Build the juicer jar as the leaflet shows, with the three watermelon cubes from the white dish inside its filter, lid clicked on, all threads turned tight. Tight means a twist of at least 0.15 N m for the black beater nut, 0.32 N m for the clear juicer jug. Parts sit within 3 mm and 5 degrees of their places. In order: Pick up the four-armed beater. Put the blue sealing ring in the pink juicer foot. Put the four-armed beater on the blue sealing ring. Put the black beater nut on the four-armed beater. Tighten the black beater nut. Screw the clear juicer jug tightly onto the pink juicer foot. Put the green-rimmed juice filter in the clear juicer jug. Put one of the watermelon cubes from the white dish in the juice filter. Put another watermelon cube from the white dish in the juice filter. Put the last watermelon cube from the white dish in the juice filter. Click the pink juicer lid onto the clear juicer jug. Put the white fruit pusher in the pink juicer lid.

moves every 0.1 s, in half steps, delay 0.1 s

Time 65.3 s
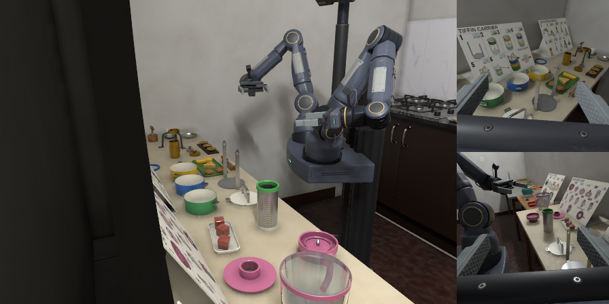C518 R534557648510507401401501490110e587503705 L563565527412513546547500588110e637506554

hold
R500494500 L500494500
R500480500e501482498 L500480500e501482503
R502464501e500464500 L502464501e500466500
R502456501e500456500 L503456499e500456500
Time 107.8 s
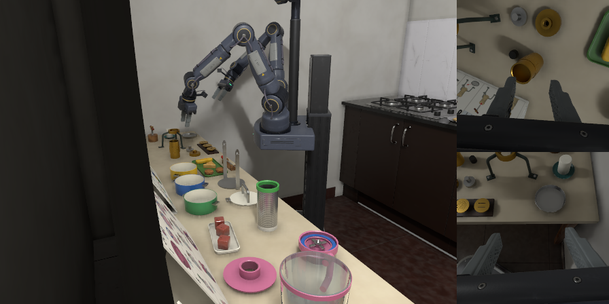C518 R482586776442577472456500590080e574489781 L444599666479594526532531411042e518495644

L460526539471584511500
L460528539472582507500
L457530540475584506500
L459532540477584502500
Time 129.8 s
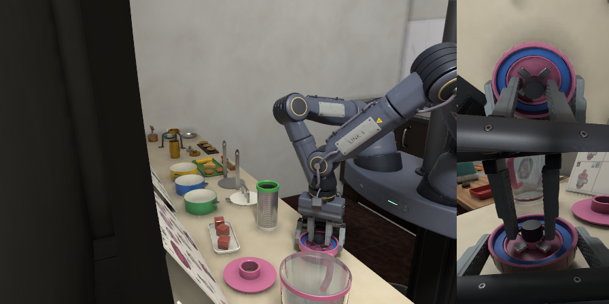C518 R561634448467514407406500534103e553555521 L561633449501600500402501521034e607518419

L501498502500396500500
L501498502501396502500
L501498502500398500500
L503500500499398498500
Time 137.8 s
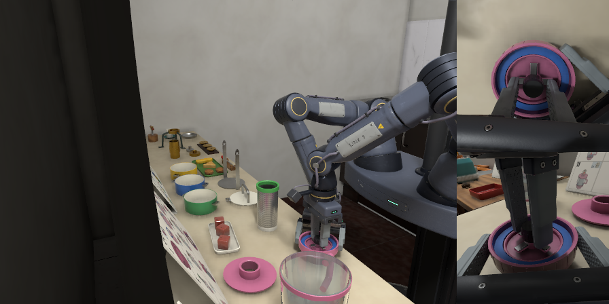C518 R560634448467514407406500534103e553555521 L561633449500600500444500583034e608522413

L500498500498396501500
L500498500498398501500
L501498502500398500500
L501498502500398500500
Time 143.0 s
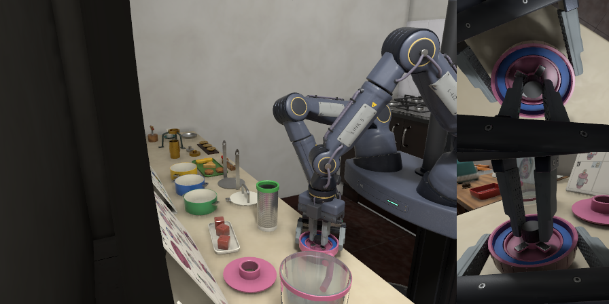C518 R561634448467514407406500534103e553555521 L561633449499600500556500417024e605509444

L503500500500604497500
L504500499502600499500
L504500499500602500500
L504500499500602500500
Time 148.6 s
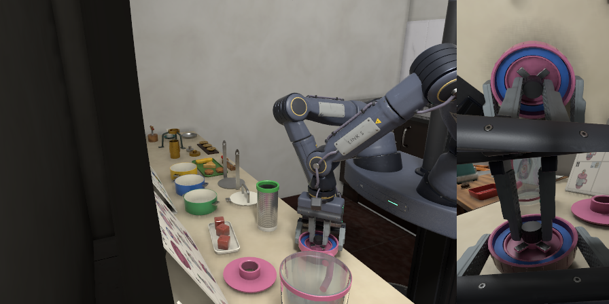C518 R560634448466514407406500534103e553555521 L561633449500600500428500570024e607520416

L503500500500608500500
L501500502500610500500
L501500502500608500500
L501500502500588500500
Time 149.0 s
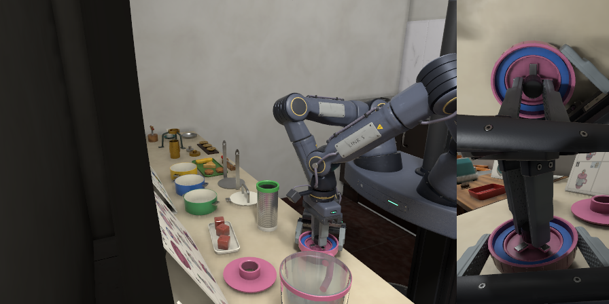C518 R560634448466514407406500534103e553555521 L561633449500600500490500599024e608525410

L501500502500568500500
L501498502500538500500
hold
L501498502500502500500
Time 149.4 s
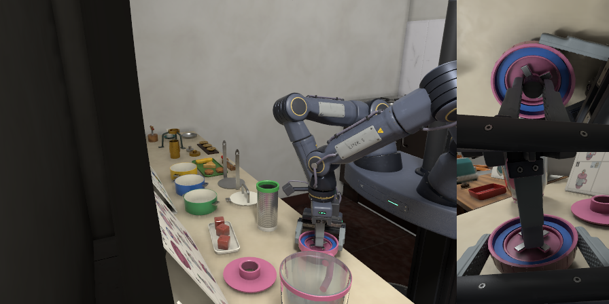C518 R560634448466514407406500534103e553555521 L561633449500600500521500598024e608527408

hold
L501498502500502500500
L501498502500510500500
L501498502500522500500
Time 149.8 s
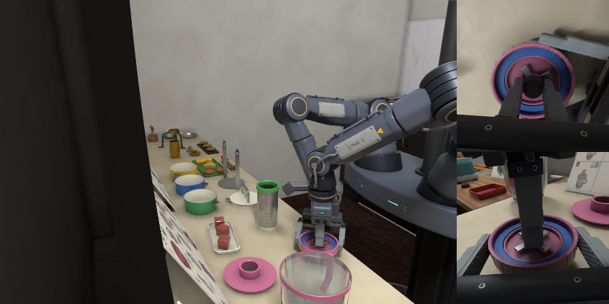C518 R560634448466514407406500534103e553555521 L561633449501600500526500597024e608527408

L502498503500534500500e500514487
L502498503500542500500
L502500503500544500500
L502500503500544500500e502534473
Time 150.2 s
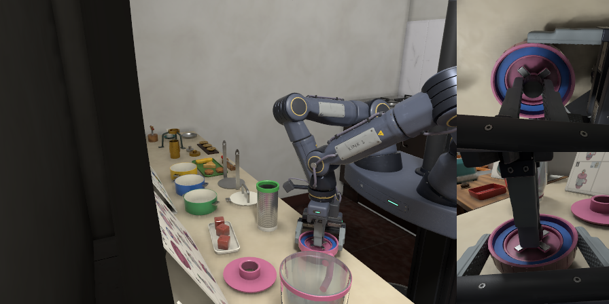C518 R560634448466514407406500535103e553555521 L561633449500600499550500587024e608529406

L502500503502536499500e506570448
L505504506502528499500e506628428
L502500503502520499500e510660427
L501500502503508500500e510612457
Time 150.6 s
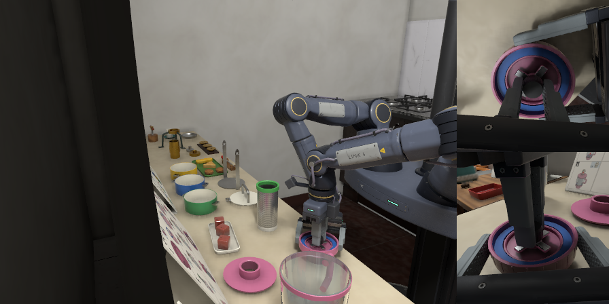C518 R561634448466514407406500534103e553555521 L561633449501600499567500574024e610552393

hold
hold
hold
hold
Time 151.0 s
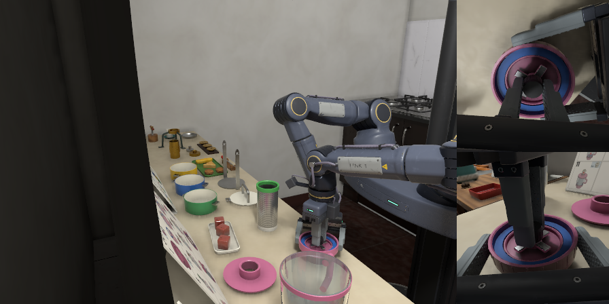C518 R561634448466514407406500534103e553555521 L561633449500600500567500574024e610557391

hold
hold
hold
hold
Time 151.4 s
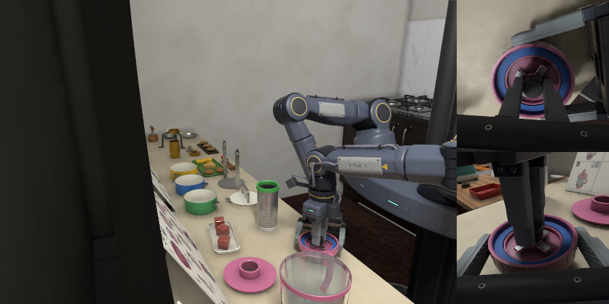C518 R561634448466514407406500534103e553555521 L561633449500600500567500574024e610557391

Le500514497
L503500500500502500500e504526492
Le500520497
hold
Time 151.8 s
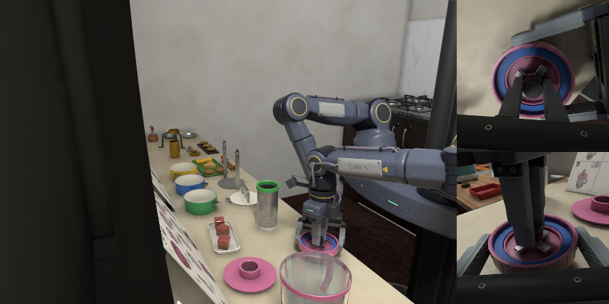C518 R561634448466514407406500534103e553555521 L561633449500600500568500574024e611560391

L502500503e499528498
Le502548493
Le500538497
hold
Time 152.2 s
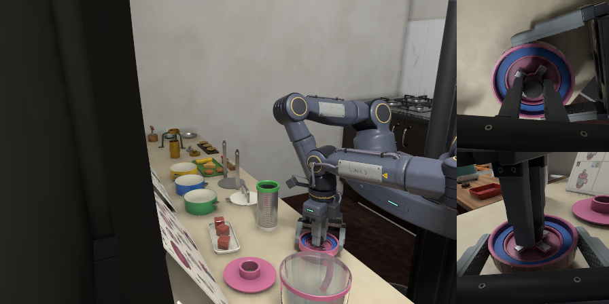C518 R561634448467514407406500534103e553555521 L561633449500600499568500574024e611566390

hold
hold
L502500503500502500510
hold
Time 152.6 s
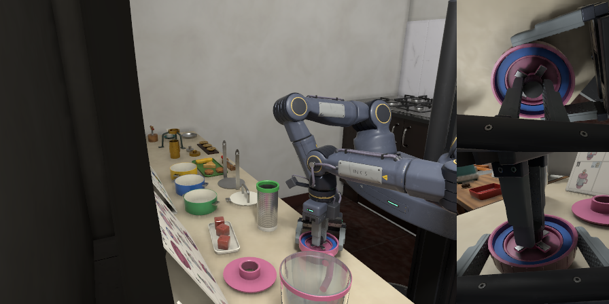C518 R561634448466514407406500534103e553555521 L561633449500600499568500573024e611567390

hold
hold
hold
hold
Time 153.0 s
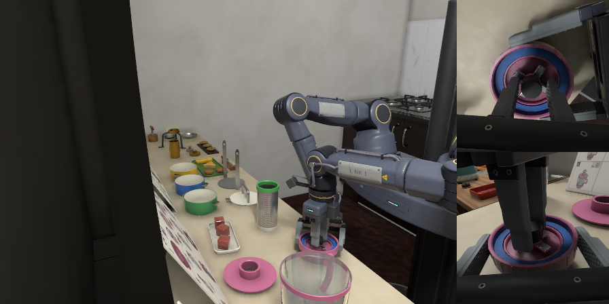C518 R561634448467514407406500534103e553555521 L561633449500600499568500573034e611567390

L501498502500496503500
L500498500498482501500
L502498499500464500500e498506501
L501498502500440500500
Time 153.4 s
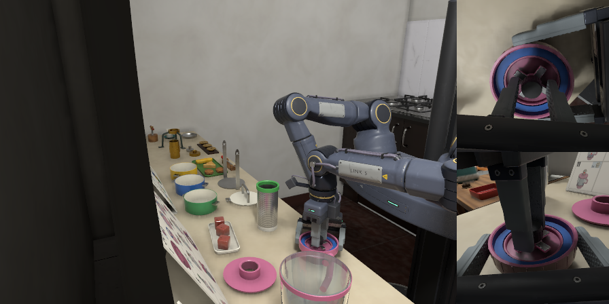C518 R561634448467514407406500534103e553555521 L561633449500600499558501581034e611567390

L501498502500420500500e498504501
L501500502500414500500
L503500500500412500500e500502500
L501498502498412501500
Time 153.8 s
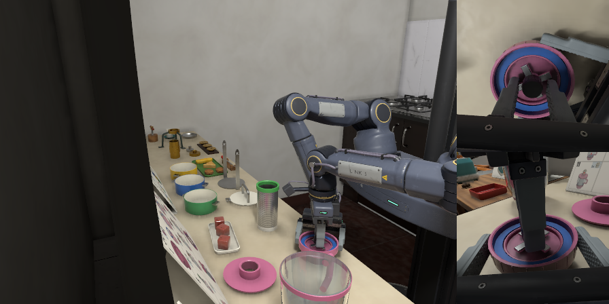C518 R560634448467514407406500534103e553555521 L561633449501600499499501600034e611567390

L501498502498416501466e498500501
L501498502500432500500
L501498502500450500500
L501498502500474500500
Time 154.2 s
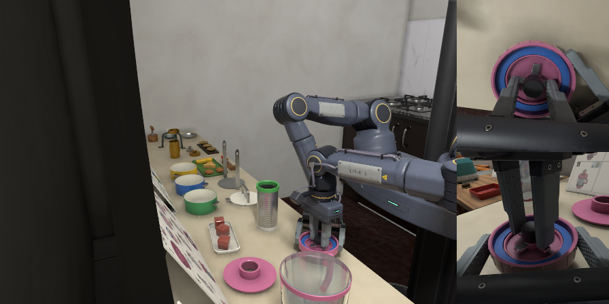C518 R561634448467514407406500534103e553555521 L561633449501600499448501586025e611566390

hold
L503498500500498500500
Le498510501
hold
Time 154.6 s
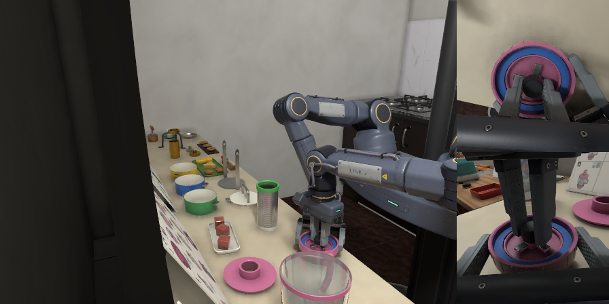C518 R561634448467514407406500533103e553555521 L561633449501600500447501585024e611567390

L501498502
hold
hold
L501498502500506500500
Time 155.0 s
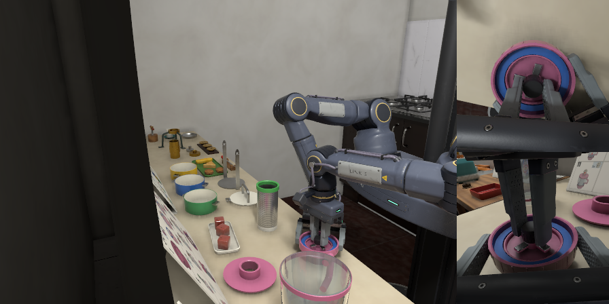C518 R561634448467514407406500533103e553555521 L561633449501600500447501585024e611567390

L501498502500512500500
L503498500500518500500
L503498500500522500500
L503498500500522500500
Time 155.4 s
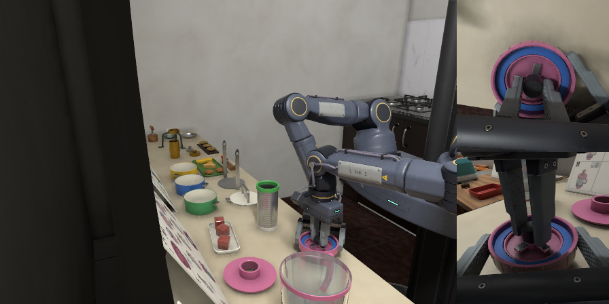C518 R561634448466514407406500534103e553555520 L561633449501600500457500590024e611567390

L501498502498518501500
L501498502498514501500
L501498502500512500500
L501498502500510500500
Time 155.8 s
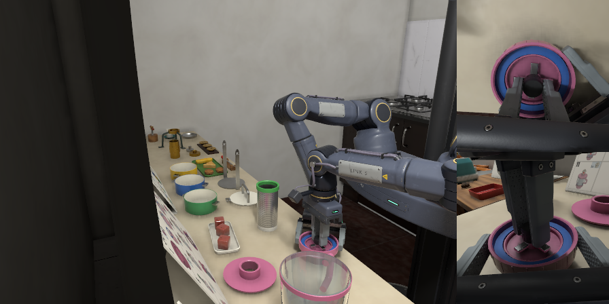C518 R560634448466514407406500534103e553555521 L561633449500600500468501595024e611566390

L501498502500506500500
hold
hold
L501498502500502500510
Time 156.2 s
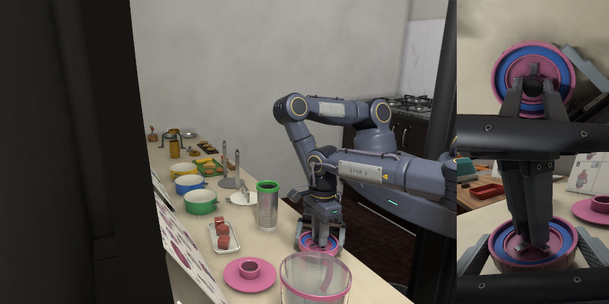C518 R560634448466514407406500534103e553555521 L561633449500600500470501595024e611566390

hold
hold
hold
L501496502
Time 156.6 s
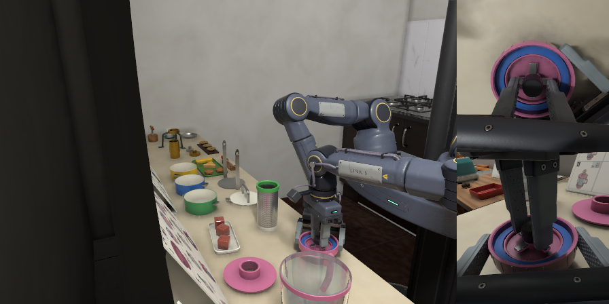C518 R561634448467514407406500534103e553555521 L561633449500600500470500596034e611566390

L501490502e500502500
L500482500500498500500e502496499
L502474499500494500500e502492499
L502470499500484500500
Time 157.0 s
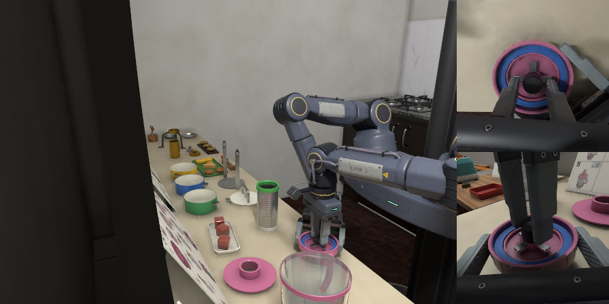C518 R561634448467514407406500534103e553555521 L561628449500600500467500594034e611565390

L500472497500474500500
L500472493499462498500
L497474490499448498500e503484500
L496476485498436501540e506486498
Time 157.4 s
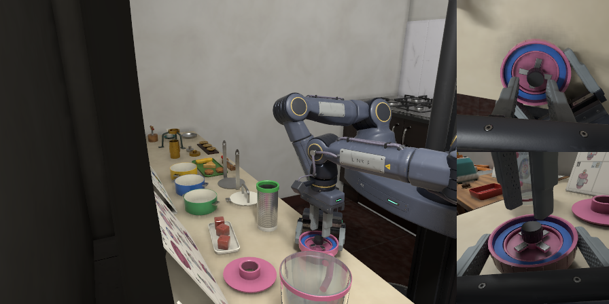C518 R561634448467514407406500534103e553555521 L561624447501600500443501582034e612561389

L496474481498426501540e509484496
L496470475500418500540e512482493
L494472472500410500540e516482491
L493472470500410500529e514476495
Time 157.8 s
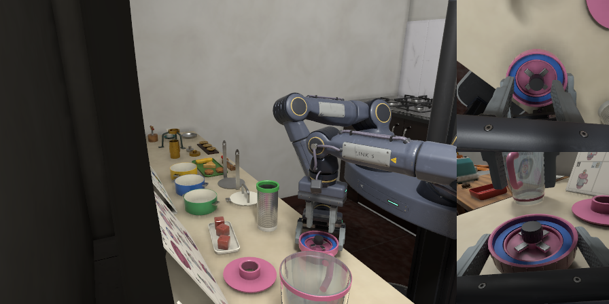C518 R561634448467514407406500534103e553555521 L559617441501600500404501527068e615557388

L494470472500410500500e515478494
L494470469500408500500e515476496
L493472468500406500500e515476496
L492472466498402501500e515474496
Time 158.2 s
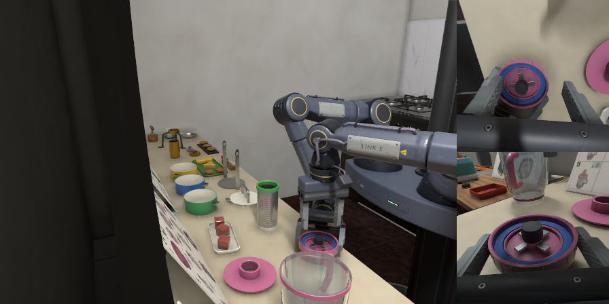C518 R561634448467514407406500534103e553555521 L557611434501600501409501459075e619552386

L492470466498404501500e513474498
L492472463500404500500e516474498
L492474463500406500500e514478499
L492476463500408500500e510482500
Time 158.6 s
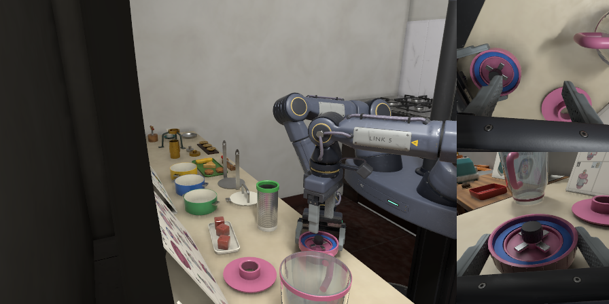C518 R561634448467514407406500534103e553555521 L555605426500600500459500409075e622546386

L491478462500410500500
L490480460500410500500
L489482458500410500500e507484502
L489482458500410500500e504488502
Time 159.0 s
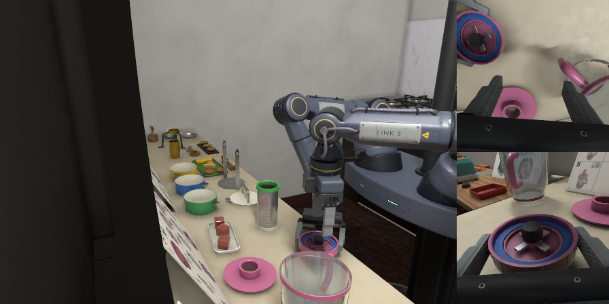C518 R561634448467514407406500534103e553555521 L553602417500600501525501403075e625541386

L489486456500408500500e504488502
L486490455498406501500e501488504
L487492452498406501500e499490506
L485494451500406500500e496494505
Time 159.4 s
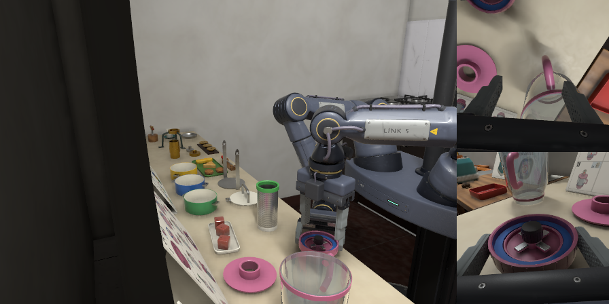C518 R561634448467514407406500534103e553555521 L550600408500600500577501436075e626539387

L484498449500404500500e492496506
L484504452500408500500e489500506
L484506452498410501500e486504505
L482508453498412501500e484508505
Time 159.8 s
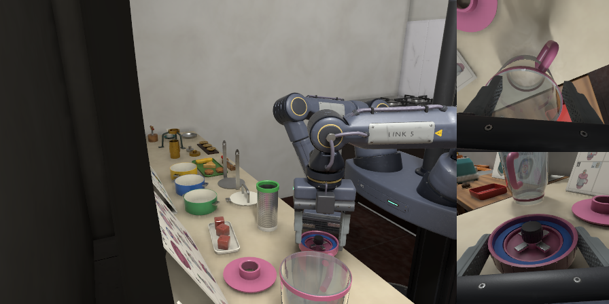C518 R561634448467514407406500534103e553555521 L546601396500600500600500501075e624538388

L482512453500414500500e482510506
L487514462500426500500e484510505
L490512470498438501500e485510504
L493510480498456501500
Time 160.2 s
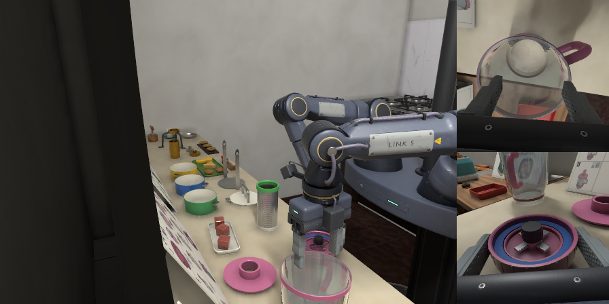C518 R561634448467514407406500534103e553555521 L542604387500600500583500555075e621540389

L496506488498476501500
L499502496500488500500
L500500500
hold
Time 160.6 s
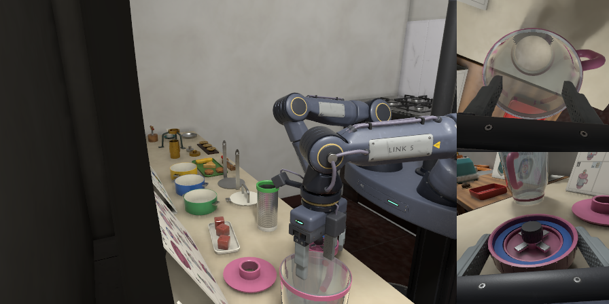C518 R561634448467514407406500534103e553555521 L542605386500600500576500565075e620541389

L502498503498500501500
hold
hold
L501506502
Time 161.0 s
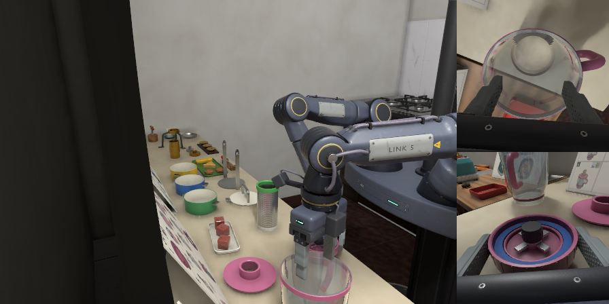C518 R561634448467514407406500534103e553555521 L542605386499600500576501565075e620541389

L501516502
L501532502
L503544500500500497500
L503550500
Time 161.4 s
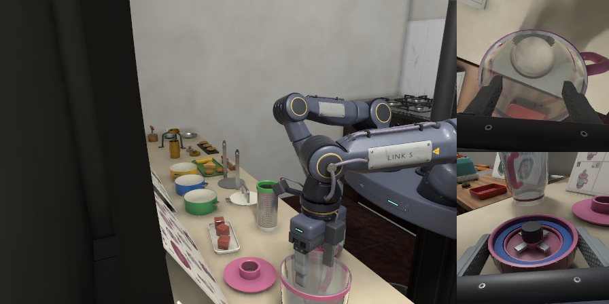C518 R561634448467514407406500534103e553555521 L542612385500600500576500565075e620543388

L500550503500500500521e494530495
L502538503e498524494
L502522503e498516497
L501508502
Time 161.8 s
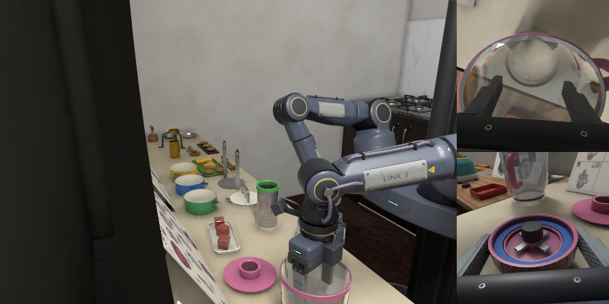C518 R561634448467514407406500534103e553555521 L542620386500600500576500565082e619548387

hold
L501500502
hold
hold
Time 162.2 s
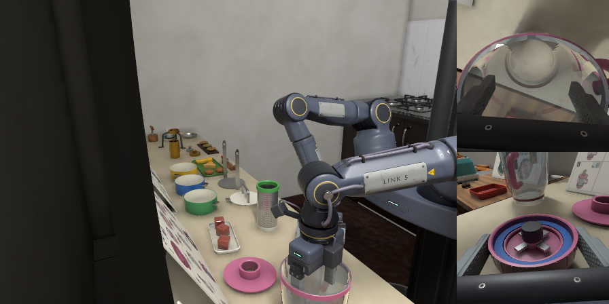C518 R561634448467514407406500534103e553555521 L542621386501600500576499565093e619548387

L501502502
hold
hold
L500498503
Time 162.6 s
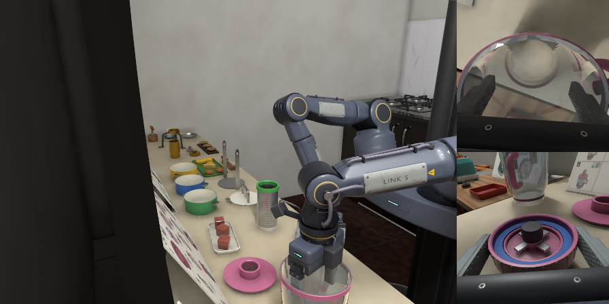C518 R561634448467514407406500534103e553555521 L542621385501600500576499565093e619548387

L502492506498498501500
L506480518498494501500
L510468530498488501500
L515460549498478501500
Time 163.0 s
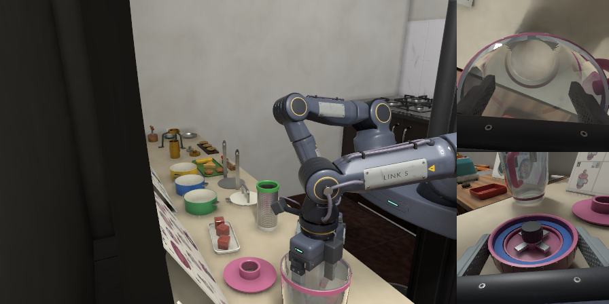C518 R561634448467514407406500534103e553555521 L543617390500600499571500570093e620545387

L519458566500470500500
L523456578500466500500e512462509
L524458582500466500500e510464510
L523462578500468500500e506462515
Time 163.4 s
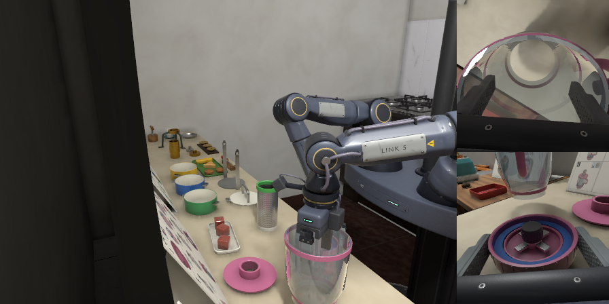C518 R561634448467514407406500534103e553555521 L547609404500600499554501584093e623536389

L522464576500468500500e503444530
L521472567502474499500e497408562
L517476555502478499500e493390590
L513478548500480500500e493400600
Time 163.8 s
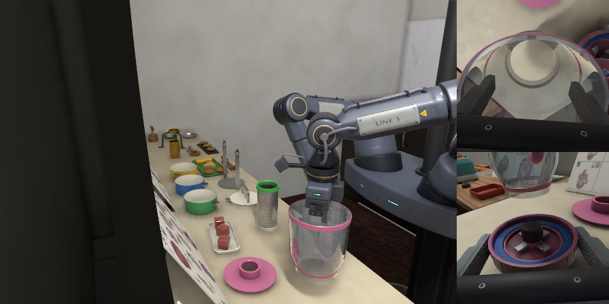C518 R561634448467514407406500534103e553555521 L552603419501600499534500594093e623518402

L515480546500480500500e493420600
L517484552500478500500e492430609
L518488554500478500500e491440612
L519490561500476500500e493450620
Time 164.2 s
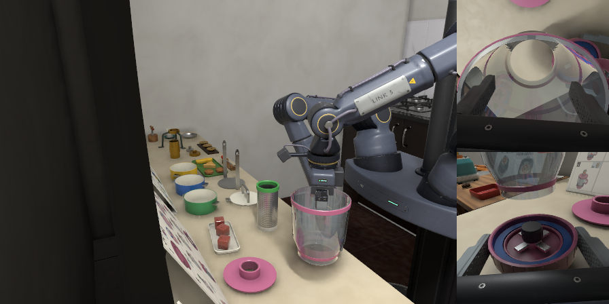C518 R561634448467514407406500534103e553555521 L555601431501600500518500598093e622502425

L519494566498474501500e494462628
L522500569498472501500e494472635
L521504564500472500500e494486622
L518510557500476500500e495498606
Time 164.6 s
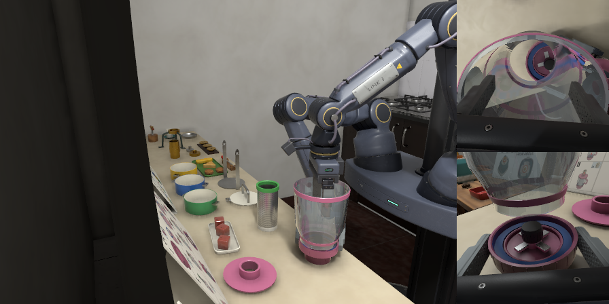C518 R561634448467514407406500534103e553555521 L560602445500600500497500600093e622496452

L512510539498484501500e495504576
L510506523499490498500e495506546
L506502511e497504522
L502500503500498500500
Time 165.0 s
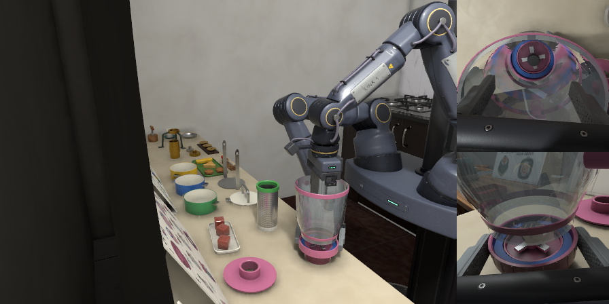C518 R560634448467514407406500534103e553555521 L561603449500600499490501600093e621496464

L503498500
hold
hold
L503498500
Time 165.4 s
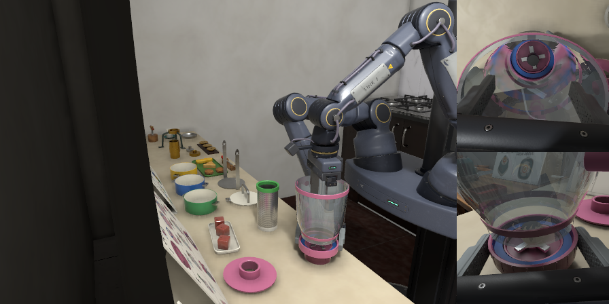C518 R560634448467514407406500534103e553555521 L561604449500600499490501599093e621496464

L503500500501502502509e496502505
L503506500e494504509
L503510500503502500500e492506509
L503514500e489508508
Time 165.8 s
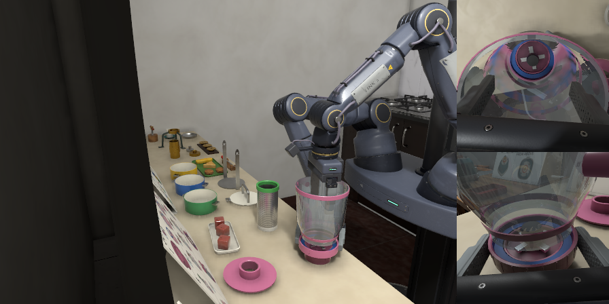C518 R560634448467514407406500534103e553555521 L561605449500600500491500600095e620497466

L503516500501500502500e487508510
L503516500e487510512
L503512500e488510514
L501506502e492508513
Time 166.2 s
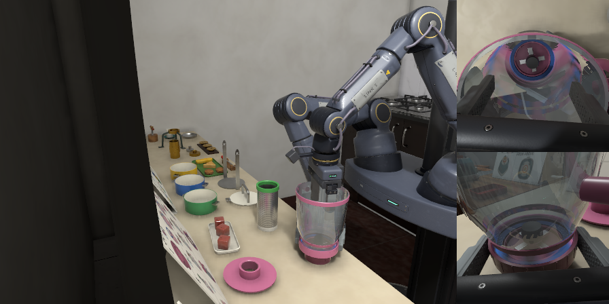C518 R561634448467514407406500533103e553555521 L561608449499600501491499600095e618499468

L503504500500502500500e492508513
L503504500500522500500e494508515
L503504500500546500500
L503504500500574500500
